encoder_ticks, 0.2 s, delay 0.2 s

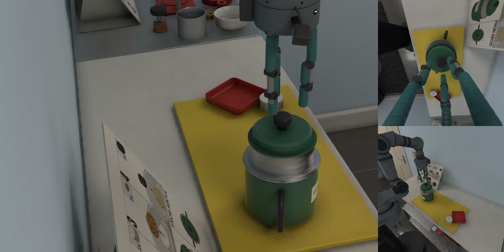R joints -1 -6 -9 117 -25 85 20, 439 28 253, 0 -1 -100, 61 79 0, 48. Torso joints 802. Base. Camera 513 933 815, 8 -82 -56, -100 -6 -6
2039,1977,1950,3381,1764,3013,2277,48,802,0,0,2048

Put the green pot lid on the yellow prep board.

2035,1991,1969,3462,1809,2887,2314,48,802,0,0,2048
